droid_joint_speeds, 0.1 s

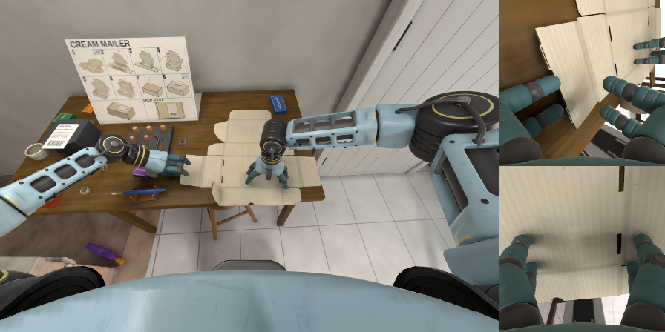R joints 87 24 -113 99 -97 66 -5, 420 -60 15, 0 0 -100, -13 -99 0, 112, tips 19 -66 131, 19 67 131, -19 66 131, -19 -66 131. L joints 30 66 -52 97 -67 54 -99, 447 218 30, 11 -71 -69, -28 -69 66, 40, tips 19 28 112, 19 -28 112, -19 -28 113, -19 28 112. Torso joints 676. Base. Head 0 58. Camera 120 2 581, 53 0 -85, 0 -100 0

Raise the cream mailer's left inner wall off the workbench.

[0.00, 0.00, 0.00, -0.01, 0.00, 0.00, 0.00, 0.10, 0.000, 0.000, 0.000, 0.000, 0.000, 0.000, 0.000, 0.000, 0.000, 0.000, 0.000, 0.000, -0.24, 0.28, -0.07, 0.49, -0.35, -1.01, 0.60, 0.65, 0.000, 0.000, 0.000, 0.000, 0.000, 0.000, 0.000, 0.000, 0.000, 0.000, 0.000, 0.000, 0.000, 0.000, 0.000, 0.00, 0.00, 0.00]
